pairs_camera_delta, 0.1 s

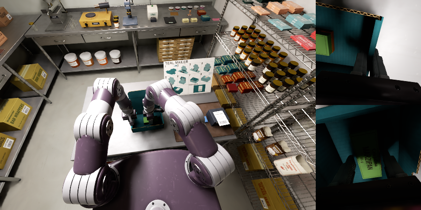R -56 107 974, 0 56 83, 16 82 -55, 61. L -193 121 951, 0 55 83, -99 13 -9, 13. Base. Head -8 56. Camera 905, 0 -56 -83

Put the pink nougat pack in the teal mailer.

R: position x=+0 y=-6 z=-12 | L: position x=+0 y=+0 z=+0 rotation rx=+0.0 ry=-0.1 rz=+0.0 grip=-13 | base forward=+0 left=+0 turn_left=+0.0
